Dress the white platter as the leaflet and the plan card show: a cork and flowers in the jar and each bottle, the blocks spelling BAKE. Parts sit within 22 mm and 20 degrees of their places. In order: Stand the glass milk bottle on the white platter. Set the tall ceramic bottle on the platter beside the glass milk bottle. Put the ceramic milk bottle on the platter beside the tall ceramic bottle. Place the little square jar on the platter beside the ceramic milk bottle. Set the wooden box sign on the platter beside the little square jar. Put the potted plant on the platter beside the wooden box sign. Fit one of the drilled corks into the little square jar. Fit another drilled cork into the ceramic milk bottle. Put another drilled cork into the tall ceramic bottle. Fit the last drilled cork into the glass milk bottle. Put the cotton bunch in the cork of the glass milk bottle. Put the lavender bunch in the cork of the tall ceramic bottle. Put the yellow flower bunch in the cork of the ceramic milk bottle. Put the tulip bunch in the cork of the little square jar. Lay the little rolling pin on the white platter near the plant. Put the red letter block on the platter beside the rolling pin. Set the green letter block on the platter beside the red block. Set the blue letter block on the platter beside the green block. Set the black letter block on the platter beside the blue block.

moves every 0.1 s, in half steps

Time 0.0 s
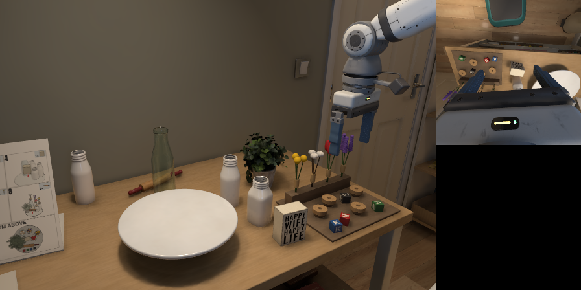C521 R575569426500600500422500437110e629473359

hold
B497500504
B488500513
B477499528
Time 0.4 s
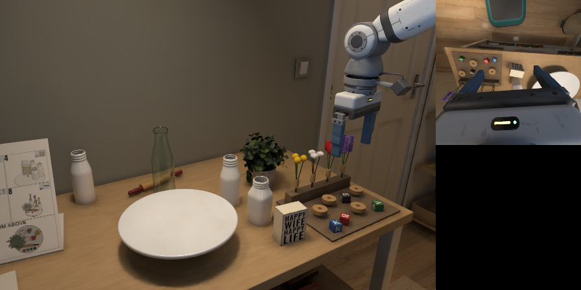C521 R576569423500600500423500436110e630473358

B467499543
R502498495 B459499554
B454499565
R499500498 B453498572
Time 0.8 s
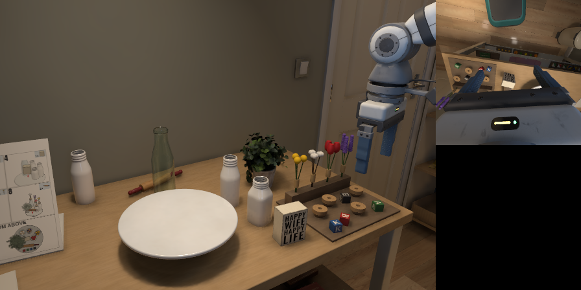C521 R581569402500600500430500428110e641473345

B457498572
B464498569
B472496556
R502500504 B483495539
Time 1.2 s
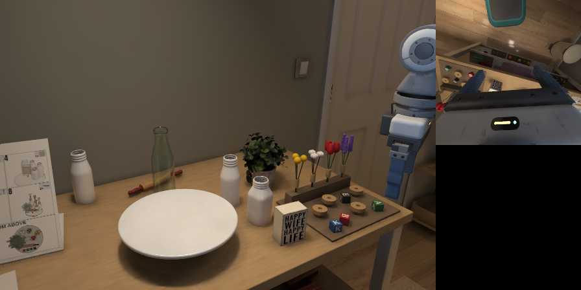C521 R583569381499600500441500419110e650473331

B495495523
B506494514
R498502505 B515494518
B523494527
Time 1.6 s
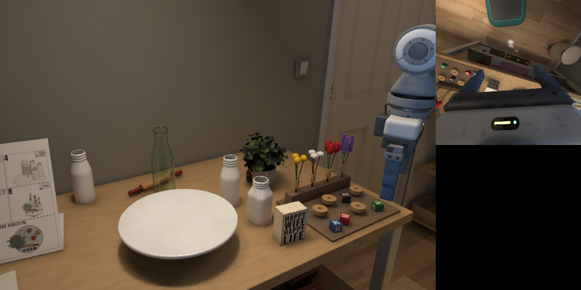C521 R578569382499600500442500418110e648473332

B531495539
B538496553
B544498565
R499500498 B547500573
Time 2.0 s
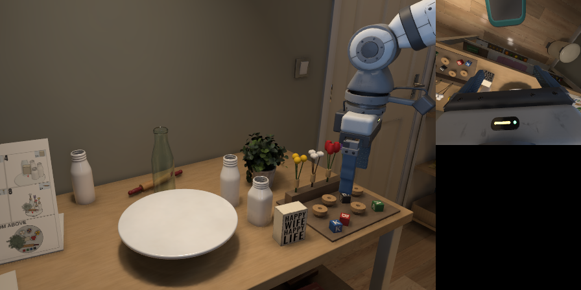C521 R561569387500600500447500415110e635473340

B548501576
R499500498 B548503577
B546504573
B543506568
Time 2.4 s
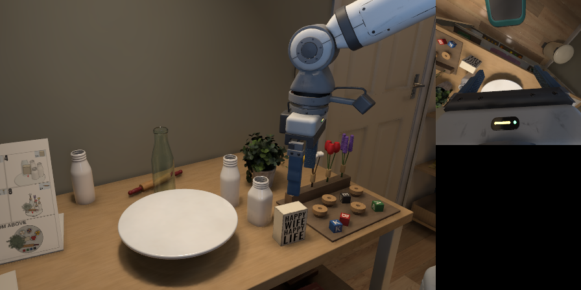C521 R537569386500600500458500409110e616473349

B537507560
B530508547
B521509532
B512509514
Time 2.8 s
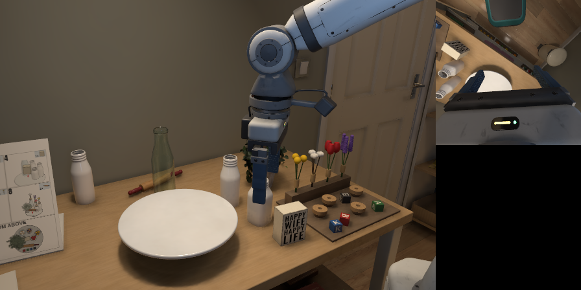C521 R522569381500600500468500405110e604473354

R503498503 B505510500
B504511488
B507511475
B511510456
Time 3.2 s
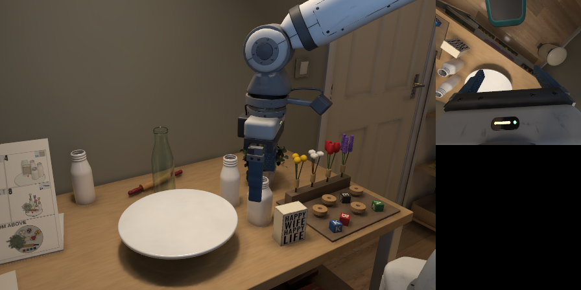C521 R521569383500600500468500405110e601473355

R497502503 B515510436
B518509417
R501500502 B521508399
B523507383
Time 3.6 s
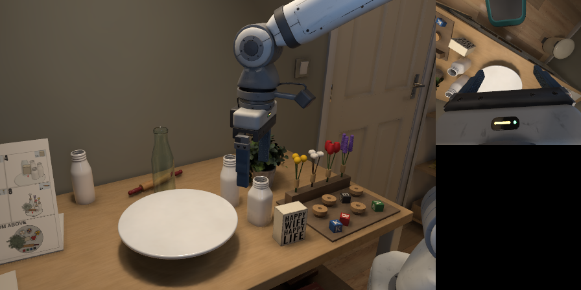C521 R518569397500600500457500410110e596473359

R501500502500502500500 B525506371
R501500502 B525505362
B525503358
B525500361
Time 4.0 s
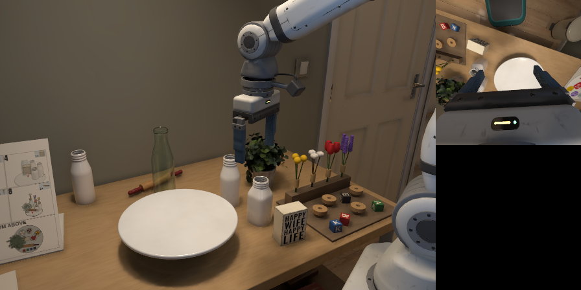C521 R522569421500600500437500422110e589473366

B524500369
B522500378
B522496396
B518496412
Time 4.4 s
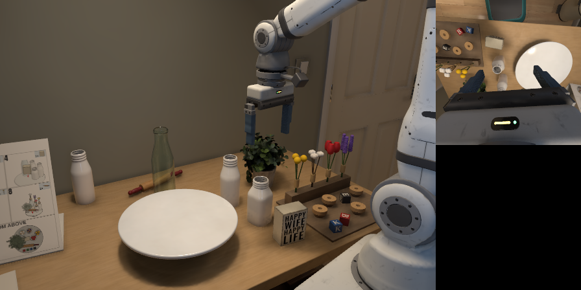C521 R533569444500600500421500438110e585473375

R499502503 B512499430
B508496452
R499500498500498500500 B505494475
hold
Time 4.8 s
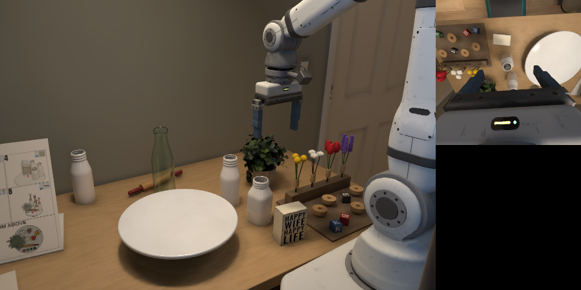C521 R538569450500600500416499446110e583473378

hold
hold
R501500502
hold
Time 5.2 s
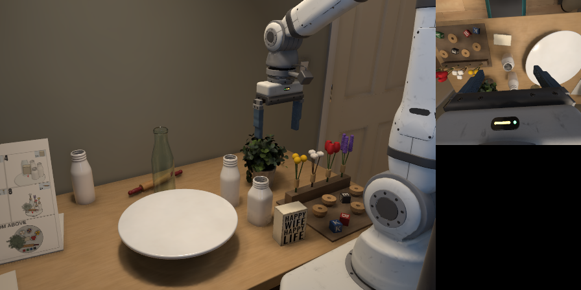C521 R538569450500600500416500446110e583473378

hold
hold
hold
hold
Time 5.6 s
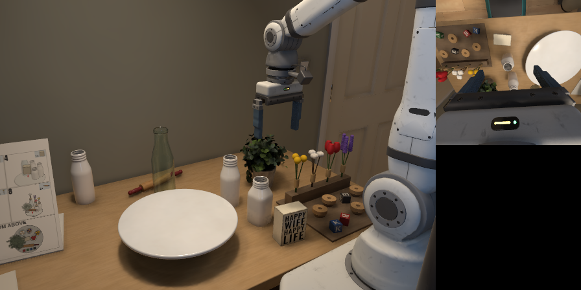C521 R538569450500600500416500446110e583473378

R473492513503500501460 B500500500
R442486527505500502460
R415482539506500504460
R402482545507502506460
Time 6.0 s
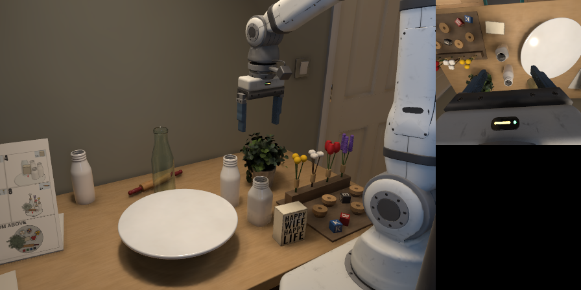C521 R525566457498600503415500447093e579474384

R399480549507502506500
R398482551
R399484553503500503500
R399486553
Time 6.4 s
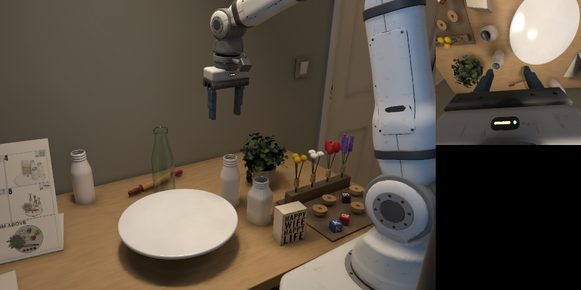C521 R503562468496600506415500447067e567477397

R399488553503502503500
R400492555
R401496557500500500500
R403500556497500499500
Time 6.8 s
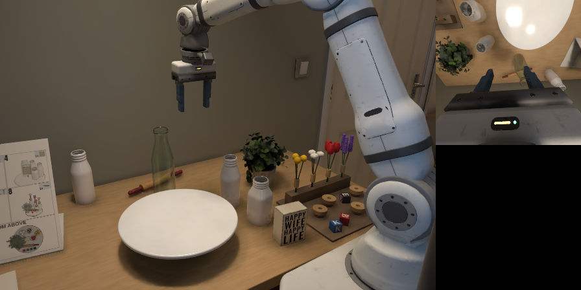C521 R481560479496600507415500448067e551485410

R403508558496502500500
R408518558496502500500
R413536555495500498500
R423554549494500496500
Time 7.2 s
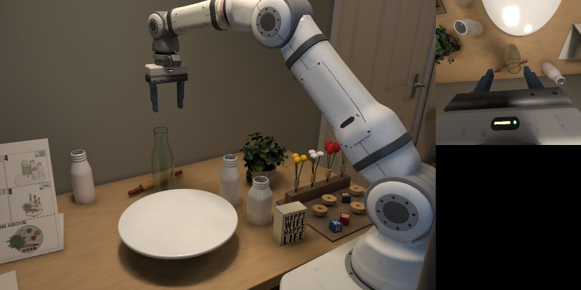C521 R462566491498600502414500449067e533502425

R449560532494500496500
R475554518
R494530505500500500500
hold
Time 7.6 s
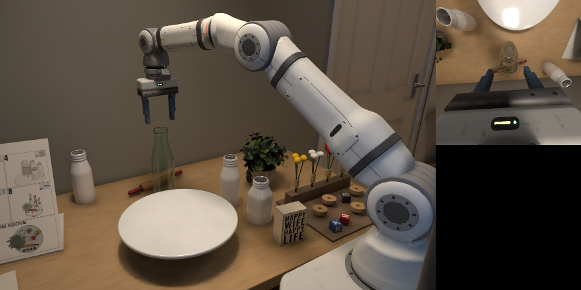C521 R457575495500600500414500449067e525514432

hold
hold
hold
hold
R500522500
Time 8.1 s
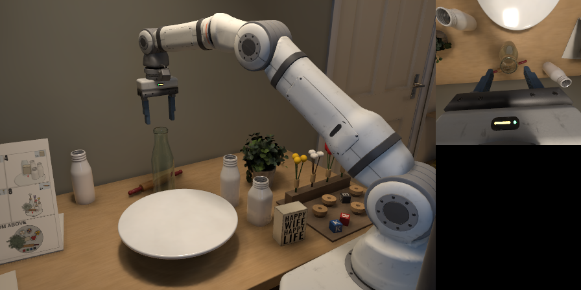C521 R457575495500600500414500449067e525514432

R502544499
R502550499
R500538500
R500520500
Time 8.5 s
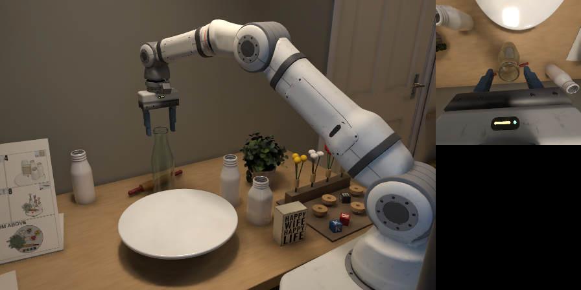C521 R457585495500600500414500449067e525515433

hold
hold
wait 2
R502500499500500500469
hold
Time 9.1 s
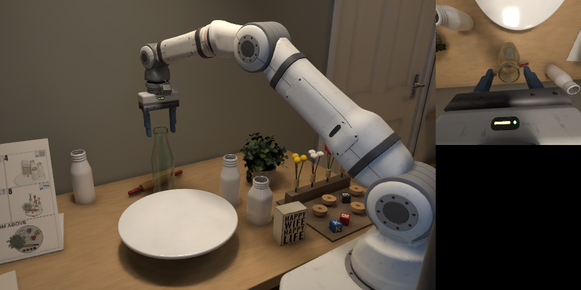C521 R457585495500600500414500449067e525515433

hold
hold
hold
hold
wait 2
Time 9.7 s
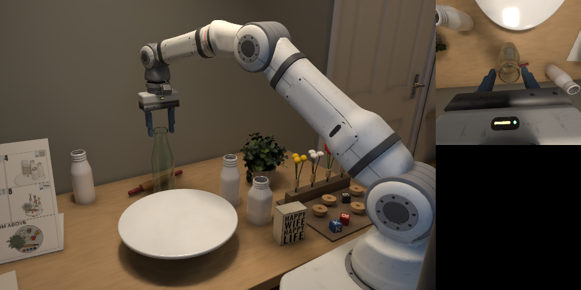C521 R457585495500600500414500449052e525515433

hold
hold
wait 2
R500496500500500500494
R500480500
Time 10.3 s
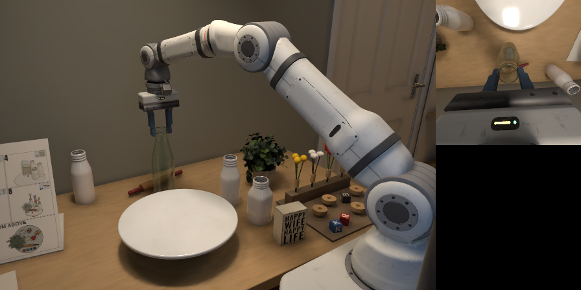C521 R457585495500600500414500449041e525515433

R497458499
R497438497
R490426493
R482416484
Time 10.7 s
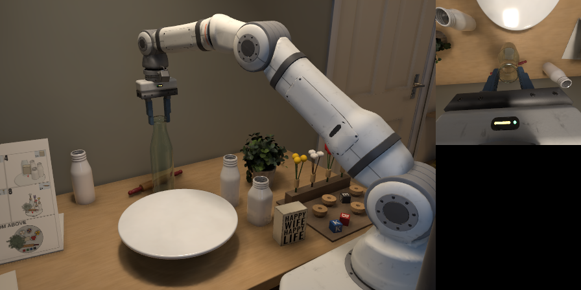C521 R456574494500600500414500449041e525514432

R476410472
R478412453
R484422437
R493434422
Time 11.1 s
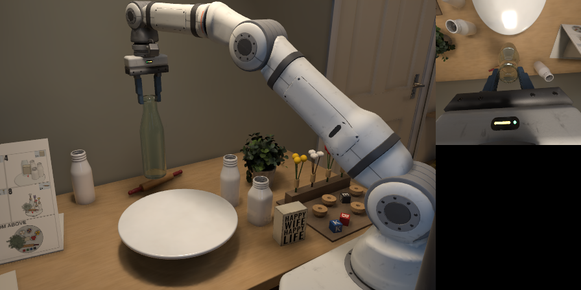C521 R451556485500600500414500449041e523512428

R498448410
R504466403
R509484401
R513510404
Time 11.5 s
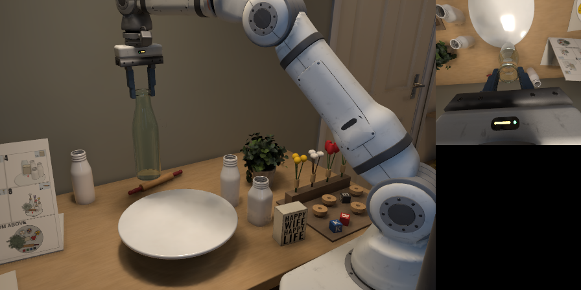C521 R452549465500600501414500449041e529498414

R513530413
R510540440
R505538469
R501522488
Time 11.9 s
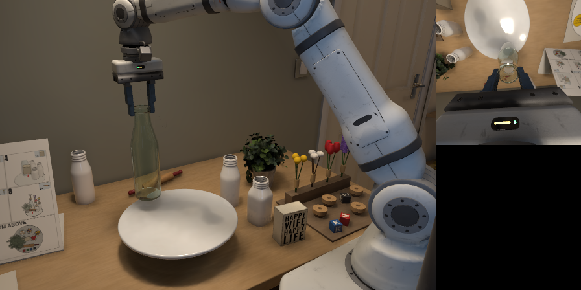C521 R454557452500600500414500449041e534492406

R501506497
hold
hold
hold
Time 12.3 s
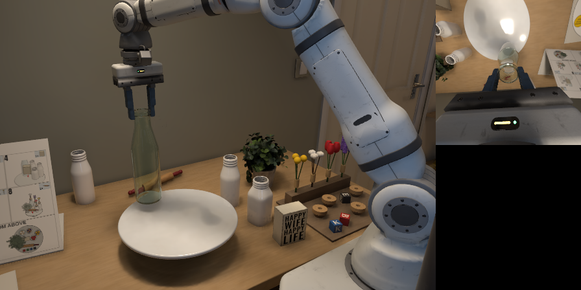C521 R454558451500600500414500449041e534492406

R501510497
R502524495
R502526495
R501520497
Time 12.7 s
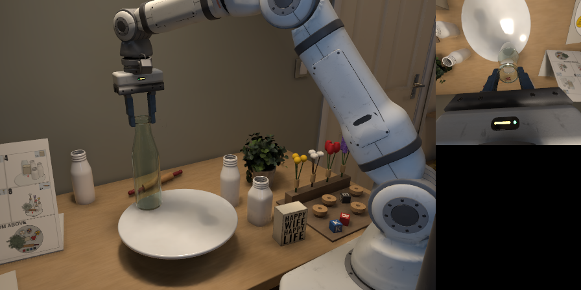C521 R454563451500600500414500449041e534492406

R502510499
hold
hold
hold
R502502499499500498512
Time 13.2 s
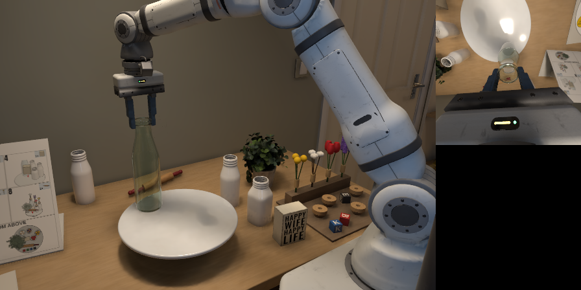C521 R454564451500600500414500449041e534492406

hold
hold
hold
R500486500
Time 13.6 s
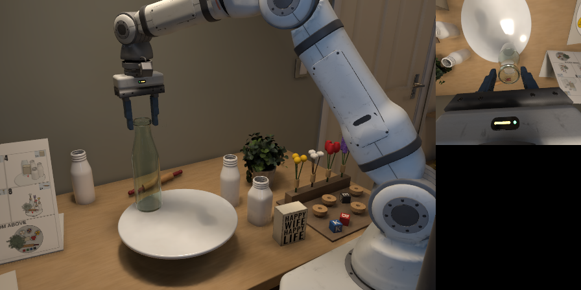C521 R454564451500600500414500449053e534492406

R500462500
R497438503503496503513
R494420511510486507500
R488414527516478510500
